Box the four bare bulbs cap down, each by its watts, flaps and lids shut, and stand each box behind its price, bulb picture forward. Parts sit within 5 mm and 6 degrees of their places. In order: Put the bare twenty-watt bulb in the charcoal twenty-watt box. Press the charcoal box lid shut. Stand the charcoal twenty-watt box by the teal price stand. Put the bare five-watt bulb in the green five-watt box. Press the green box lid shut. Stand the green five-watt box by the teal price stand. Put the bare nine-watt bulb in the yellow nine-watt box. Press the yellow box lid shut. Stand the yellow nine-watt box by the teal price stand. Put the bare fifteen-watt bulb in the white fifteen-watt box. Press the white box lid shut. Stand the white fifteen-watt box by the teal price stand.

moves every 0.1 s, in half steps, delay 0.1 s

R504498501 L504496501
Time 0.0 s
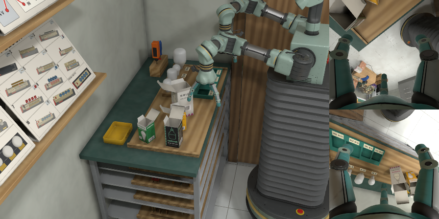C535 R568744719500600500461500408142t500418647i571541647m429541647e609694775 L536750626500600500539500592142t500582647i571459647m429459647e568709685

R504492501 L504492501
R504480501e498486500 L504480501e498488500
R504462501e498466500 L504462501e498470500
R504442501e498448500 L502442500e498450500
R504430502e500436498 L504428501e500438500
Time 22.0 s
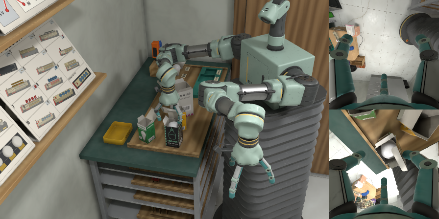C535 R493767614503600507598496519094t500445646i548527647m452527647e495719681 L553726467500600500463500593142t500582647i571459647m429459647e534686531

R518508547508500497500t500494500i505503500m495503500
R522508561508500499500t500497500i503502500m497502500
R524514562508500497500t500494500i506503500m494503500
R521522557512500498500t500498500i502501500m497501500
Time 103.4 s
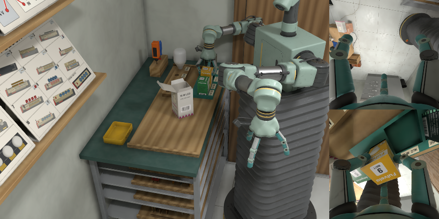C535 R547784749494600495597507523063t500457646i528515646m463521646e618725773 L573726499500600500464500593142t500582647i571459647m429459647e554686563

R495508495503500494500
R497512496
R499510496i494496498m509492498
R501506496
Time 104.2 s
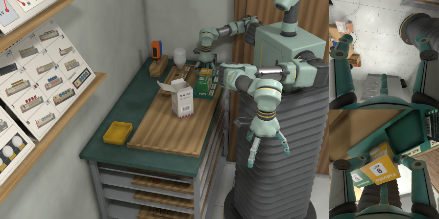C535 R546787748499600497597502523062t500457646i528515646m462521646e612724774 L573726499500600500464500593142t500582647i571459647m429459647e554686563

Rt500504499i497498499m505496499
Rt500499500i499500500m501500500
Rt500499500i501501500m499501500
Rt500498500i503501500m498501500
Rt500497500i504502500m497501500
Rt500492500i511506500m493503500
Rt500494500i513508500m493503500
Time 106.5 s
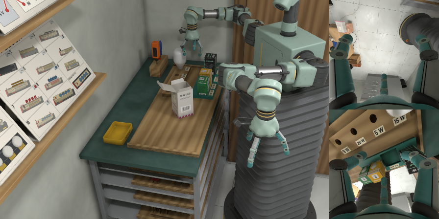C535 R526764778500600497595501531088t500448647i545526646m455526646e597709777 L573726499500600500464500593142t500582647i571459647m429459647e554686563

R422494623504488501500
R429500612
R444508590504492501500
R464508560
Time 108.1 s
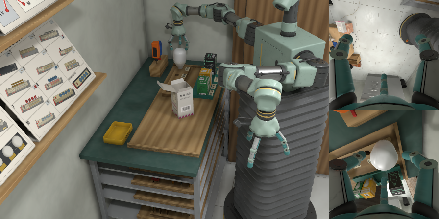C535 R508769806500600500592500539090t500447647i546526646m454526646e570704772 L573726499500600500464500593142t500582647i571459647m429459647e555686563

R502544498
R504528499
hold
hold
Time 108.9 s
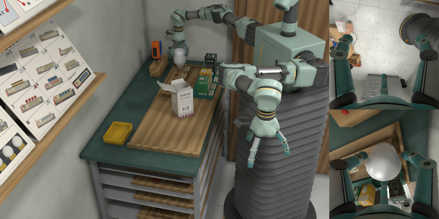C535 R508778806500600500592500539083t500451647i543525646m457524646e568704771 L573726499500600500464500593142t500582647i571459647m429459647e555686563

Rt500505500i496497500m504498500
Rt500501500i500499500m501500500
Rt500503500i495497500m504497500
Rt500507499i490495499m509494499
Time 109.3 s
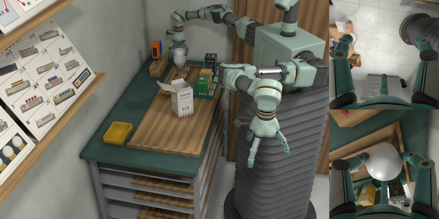C535 R508778806500600500592500539077t500454647i540523646m460523646e568704771 L573726499500600500464500593142t500582647i571459647m429459647e555686563

Rt500510498i487493498m512492498
hold
hold
Rt500508499
hold
R505494495
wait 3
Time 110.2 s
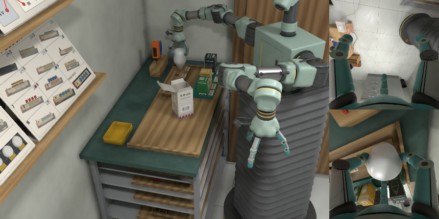C535 R508778805500600500592500539075t500455646i539523646m461522646e569704771 L573726499500600500464500593142t500582647i571459647m429459647e555686563

hold
R504464497
R502428496
R503384494
R504356486
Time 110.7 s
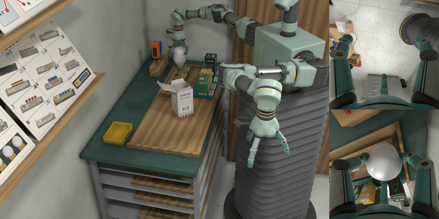C535 R508774805500600500592500539075t500454646i539523646m461522646e570704772 L573726499500600500464500593142t500582647i571459647m429459647e555686563

R504352454
R505364416e517492506
R503392377e519498506
R502416353
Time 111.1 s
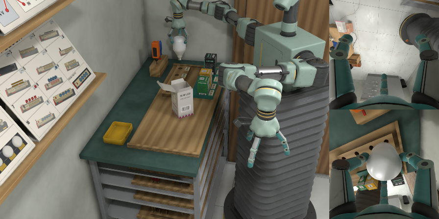C535 R508753800500600500592500539075t500454646i539523646m461522646e574702773 L573726499500600500464500593142t500582647i571459647m429459647e555686563

R502434339
R503444331
R503450329
R506452327498500498500
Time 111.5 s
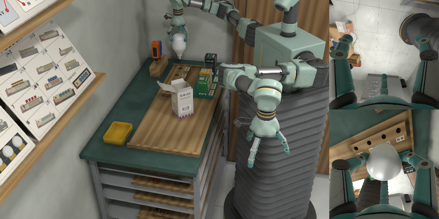C535 R508741777499600501592501539075t500454646i539523646m461522646e576702774 L573726499500600500464500593142t500582647i571459647m429459647e555686563

R506452327
R506452327
R504452327
R504452327e411478456
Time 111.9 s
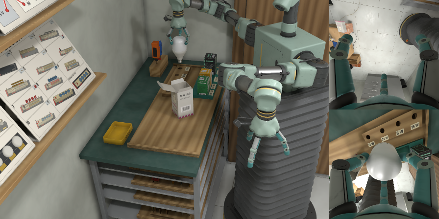C535 R508733750499600501592500539075t500454646i539523646m461522646e570700772 L573726499500600500464500593142t500582647i571459647m429459647e555686563

R504452327e404470448
R505452329e401466441
R505456331e398460431
R507462334e399458423
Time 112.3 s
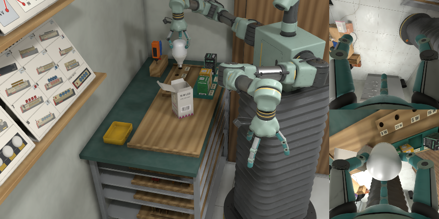C535 R508726722500600500592500539075t500454646i539523646m461522646e556696765 L573726499500600500464500593142t500582647i571459647m429459647e555686563

R504478337498502500500e402468417
R505496349
R505524382
R504542418
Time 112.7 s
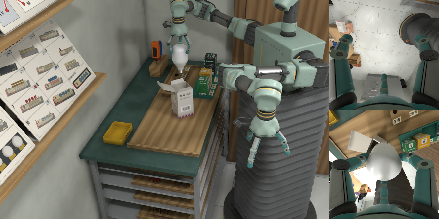C535 R508722696500600500592500538075t500454646i539523646m461522646e540690752 L573726499500600500464500593142t500582647i571459647m429459647e554686563

R504538456
hold
hold
hold
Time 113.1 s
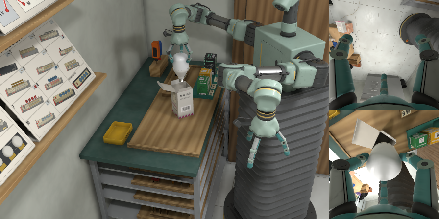C535 R508728686500600500593500538075t500454646i539523646m461522646e534693747 L573726499500600500464500593142t500582647i571459647m429459647e554686563

hold
R504496499
R504508499
R504530499502500500500
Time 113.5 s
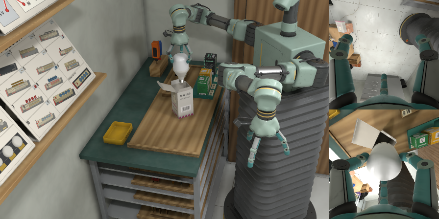C535 R508728686500600499593500538075t500454646i539523646m461522646e534693747 L573726499500600500464500593142t500582647i571459647m429459647e554686563

R504558499
R504582501
R504594501
R504596501
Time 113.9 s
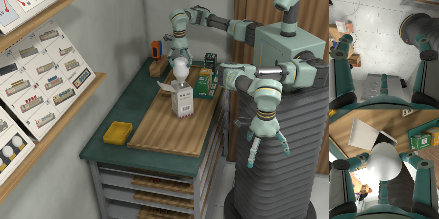C535 R508736686500600500593500538075t500454646i539523646m461522646e535697748 L573726499500600500464500593142t500582647i571459647m429459647e554686563

R504594499i489493498m512494498
R504592499
R504584499
R504572499
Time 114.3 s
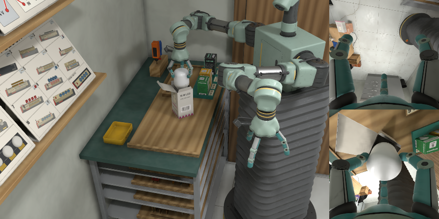C535 R508752686500600500593500538075t500454646i540523646m461523646e536704749 L573726499500600500464500593142t500582647i571459647m429459647e554686563

R504558499
R504546501
R502532500
hold
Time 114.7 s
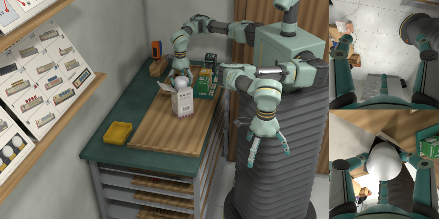C535 R508763686500600500593500538075t500454646i540523646m461523646e537709750 L573726499500600500464500593142t500582647i571459647m429459647e554686563

hold
hold
hold
hold
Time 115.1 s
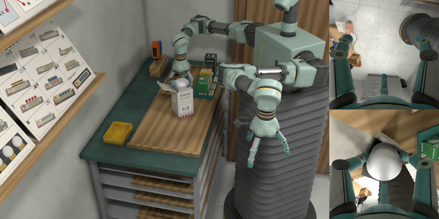C535 R508766686500600500593500538075t500454646i540523646m461523646e537710750 L573726499500600500464500593142t500582647i571459647m429459647e554686563

R504496499
Rt500504499i494497499m506497499
Rt500501500i500500501m500500501
Rt500499500i501501500m499501500
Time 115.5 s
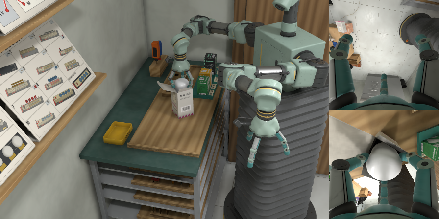C535 R508766686500600500593500538076t500454646i540523646m461523646e537710750 L573726499500600500464500593142t500582647i571459647m429459647e554686563

Rt500498500i501501500m499501500
R502486498
R500466498i501500500m499501500
R485444490500500498500t500497500i502501500m497501500
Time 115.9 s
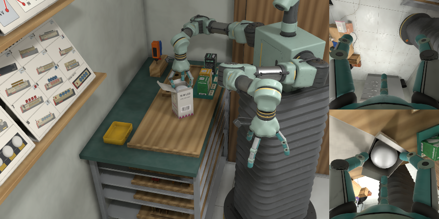C535 R508765686500600500593500538079t500452646i541524647m460524647e537710750 L573726499500600500464500593142t500582647i571459647m429459647e554686563

R460432479502500496500
R432434467503498494500t500496500i503502500m496502500
R409448456503498492500i503502500
R403468455503500490500t500497500i503502500m497502500
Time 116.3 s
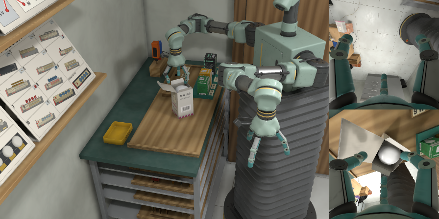C535 R501755683502600501592498538085t500449646i544525647m456525647e533707746 L573726499500600500464500593142t500582647i571459647m429459647e554686563

R412488461503500492500
R439500472503500494500
R468502484502500498500
R489500493
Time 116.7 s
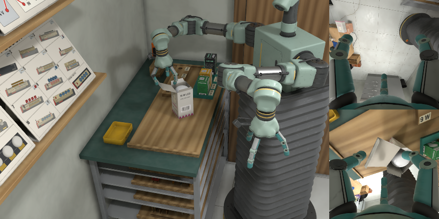C535 R487754677507600503592492538090t500447646i546526647m454527647e524704734 L572726499500600500464500593142t500582647i571459647m429459647e554686563

hold
hold
hold
hold
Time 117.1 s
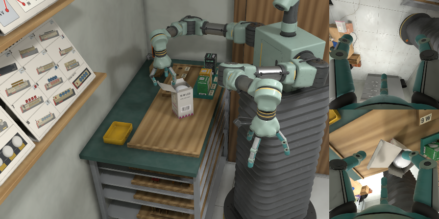C535 R486754677507600503592492538090t500447646i546526647m454527647e523704732 L573726499500600500464500593142t500582647i571459647m429459647e554686563

hold
R502498500
hold
hold
R508512503500500498500
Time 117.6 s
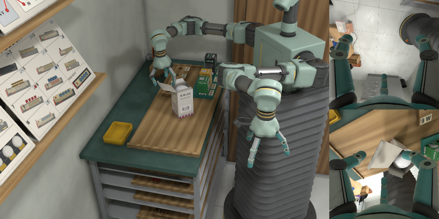C535 R486754677507600503592492538090t500447646i546526647m454527647e523704732 L573726499500600500464500593142t500582647i571459647m429459647e555686563

R512528503
R515544506502500496500
R517550506502500496500
R517548506502500496500
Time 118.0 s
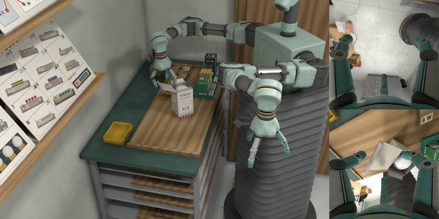C535 R487758677508600503592491538090t500447646i546526647m454527647e524706733 L573726499500600500464500593142t500582647i571459647m429459647e555686563

R518542504502500496500
R514526504
Ri501501500m499500500
R510492503
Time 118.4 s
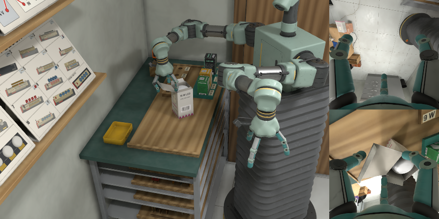C535 R489765678510599505592489538090t500447646i546526647m454527647e524709733 L573726499500600500464500593142t500582647i571459647m429459647e554686563

R514478504t500498500i502501500m498501500
R519464506
R523458507t500497500i502501500m498502500
R525454507m498501500
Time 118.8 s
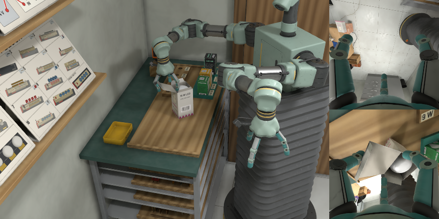C535 R491763679510599505592488538093t500445646i547527647m453527647e525708735 L573726499500600500464500593142t500582647i571459647m429459647e554686563

R529454510t500497500i503502500m497502500
R535452512498500504500
R544454516497500506500t500497500i503502500m497502500
R552458519495500511500t500497500i503502500m497502500
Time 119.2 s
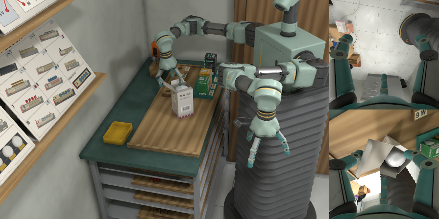C535 R495756681510599505592489538099t500442646i550529647m450529647e527705737 L573726499500600500464500593142t500582647i571459647m429459647e554686563

R560468524494500513500t500497500
R565478526494500515500t500496500i504502500m496502500
R569486527494500515500
R571496527494500515500t500496500i505502500m496502500
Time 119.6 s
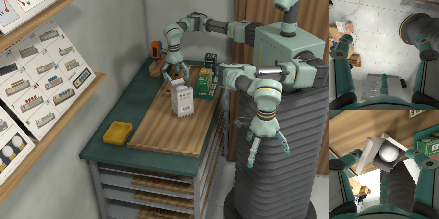C535 R503751684503600502592497538107t500438646i553531647m447531647e533703745 L573726499500600500464500593142t500582647i571459647m429459647e554686563

R569504525492500515500i503501500
R563510524492500513500t500496500i504502500m496502500
R554510519494500513500i502502500
R519510506495500511500t500495500i504503500m495503500
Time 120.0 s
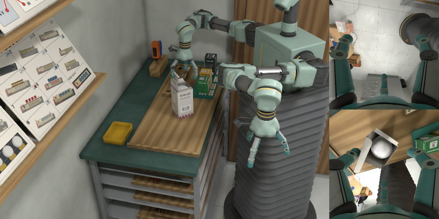C535 R513752688494600498592506538116t500434647i557533647m443533647e542704755 L573726499500600500464500593142t500582647i571459647m429459647e554686563

R481510490t500497500m497502500
R445510475497500508500t500494500i506503500m495503500
R430514467497500508500t500497500i503501500m498501500
R430526467497500512500t500493500i506503500m494503500
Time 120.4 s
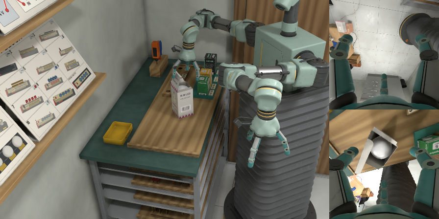C535 R513753688489599495592512538127t500429647i562536647m438536647e544705756 L573726499500600500464500593142t500582647i571459647m429459647e555686563

R441540472494500515500t500497500i502501500m498501500
R458550481492500519500t500495500i504503500m495503500
R475552489492500519500
R491538495
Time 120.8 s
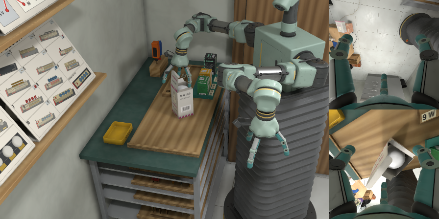C535 R502759684482598493591519538139t500422647i567538647m433538647e540708753 L572726499500600500464500593142t500582647i571459647m429459647e554686563

R498520498497500508500t500505500i496498500m504498500
R504504499499500506500i496498500m504498500
R506496499t500505500i494496500m506496500
R510492501499500506500t500503500m503498499
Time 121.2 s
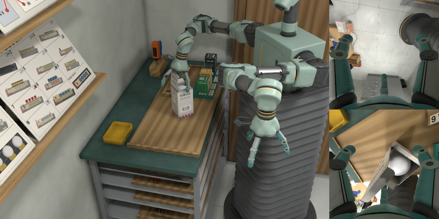C535 R500764683476597490589526537135t500425647i565538647m434538647e541711754 L573726499500600500464500593142t500582647i571459647m429459647e554686563

R510492501498500504500t500506500i494496499m506497499
R512492503498500504500t500509500i497498500
R512494503498500504500t500509500i494497500m507496500
R512496503t500507500i496498500
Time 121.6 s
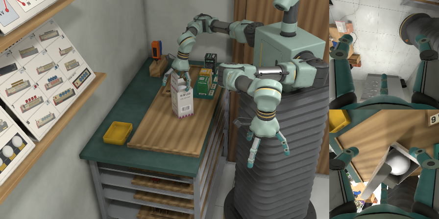C535 R501764683474596489589528537121t500432647i559534647m441534646e543710755 L573726499500600500464500593142t500582647i571459647m429459647e554686563

R510498501t500506500i492495500m508495500
R510500501t500506500i490494500m510494500
R510500501t500506500i490494500m511494500
R510500501t500506500i490495500m509495500
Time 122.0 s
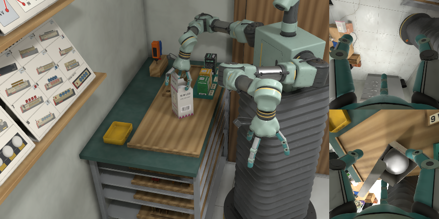C535 R502764684473596489588529537102t500441647i551529647m449529646e544710756 L573726499500600500464500593142t500582647i571459647m429459647e554686563

R512500503t500506500i494497500m507496500
R512500503500500502500t500506500i496498500
R514500504499500504500t500507500i493496500m507496500
R514500504t500509500i490494500m509495500
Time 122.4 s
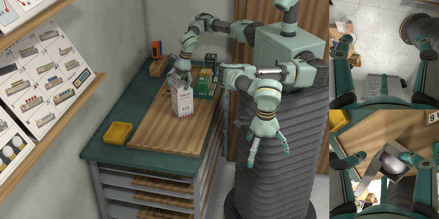C535 R504764684473596489588529536084t500448647i543525647m458524646e545710757 L573726499500600500464500593142t500582647i571459647m429459647e554686563

R516502504498500504500t500511500i490494500m510494500
R520502504498500504500t500512500i502501500m504498500
R523502507t500505500m503498500
R525498507499500504500i497498500
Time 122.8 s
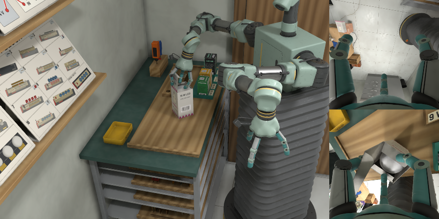C535 R505765685471595488588532536062t500461647i534520647m467519647e547710758 L573726499500600500464500593142t500582647i571459647m429459647e554686563

R527498509499500504500t500500499i492495499m504498499
R529496510
R527496509t500502500i495497499
R521496507
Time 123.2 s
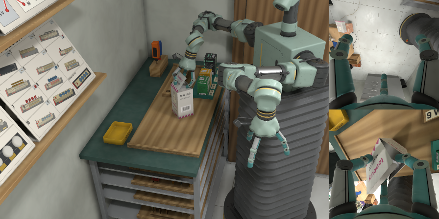C535 R509765687469594487587534536056t500463646i531517646m470517646e550709761 L573726499500600500464500593142t500582647i571459647m429459647e554686563

R514498504500500498500i499500500
R512498502503500492500t500499500i501501500m499501501
R514498504506500485500t500498500i503503501m497502501
R516496504508500481500t500489500i511507501m489506501
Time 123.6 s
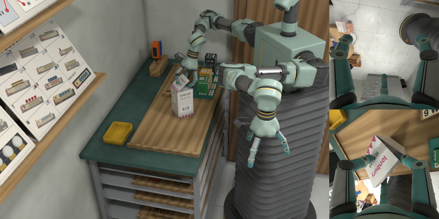C535 R512765688470595488587533536053t500464647i529517646m471517646e551708762 L573726499500600500464500593142t500582647i571459647m429459647e554686563

R518496504509500475500t500497500i505503500m495503500
R516500504514500470500t500491500i509505500m491505500
R514502504514500466500t500497500i504502500m497502500
R512506502514500468500t500490500i510505500m490506500
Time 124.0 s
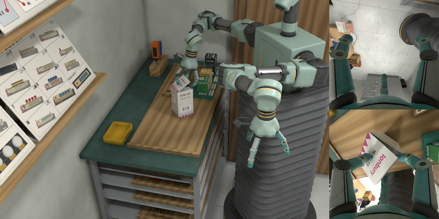C535 R514765689482598492591520537070t500457647i537521647m463521647e548708760 L573726499500600500464500593142t500582647i571459647m429459647e554686563

R508508501511500473500
R506510499508500483500t500494500
R504510499m498501500
R504506499502500496500
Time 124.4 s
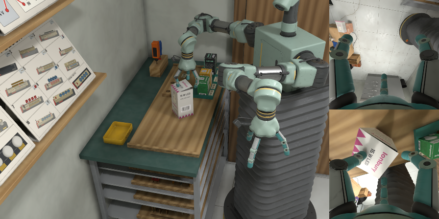C535 R515767689498600499592502538090t500447647i546526647m454527647e543710755 L573726499500600500464500593142t500582647i571459647m429459647e554686563

hold
hold
hold
R498492498500492498500t500498500i502501500m498501500
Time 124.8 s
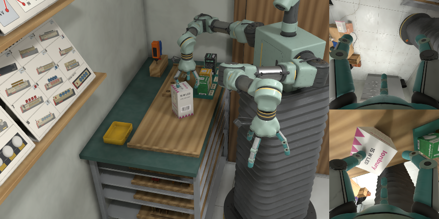C535 R516767689499600500592501538091t500446647i546526647m454527647e543710755 L573726499500600500464500593142t500582647i571459647m429459647e554686563

R493482495501480496500t500495500i504503500m496502500
R483482492500464498500t500492500i505503500m495503500
R477486487500452498500t500496500i503502500m497502500
R474496485500444500500t500495500i506503500m494503500
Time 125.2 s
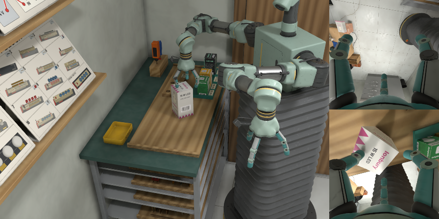C535 R514766689500600500589500546099t500441647i550529647m450529647e542710754 L573726499500600500464500593142t500582647i571459647m429459647e554686563

R472500484500442498500t500498500i503502500m497502500
R473502487500446500500t500495500i506503500m494503500
R477502489500454500500t500496500
R487500492500470500500i503502500
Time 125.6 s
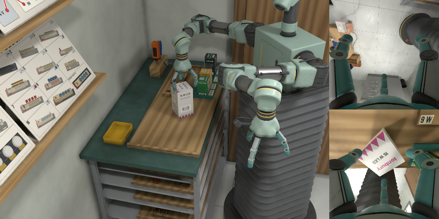C535 R510766687501600500571499571110t500437647i554531647m446531647e538710751 L573726499500600500464500593142t500582647i571459647m429459647e554686563

hold
hold
hold
hold
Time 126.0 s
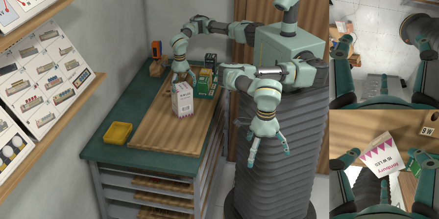C535 R508766686501600500561499579116t500434647i557533647m443533647e537709750 L573726499500600500464500593142t500582647i571459647m429459647e554686563

R504516499500500502500
R504532497499500504500
R504546499
R504546499
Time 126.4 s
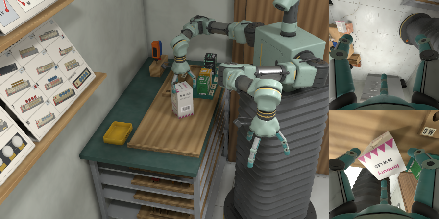C535 R508769686500600500561500580116t500434647i557533647m443533647e537710750 L573726499500600500464500593142t500582647i571459647m429459647e554686563

R504534499
hold
hold
Rt500507500i497498500m503499500
